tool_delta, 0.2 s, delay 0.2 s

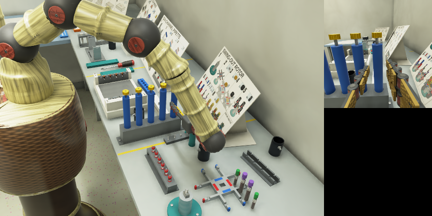R 88 722 1023, -36 13 92, 93 0 37, 41. Base. Camera 886, 2 59 81, 100 -3 0

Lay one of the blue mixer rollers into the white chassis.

R501500533500500500500 B500500500
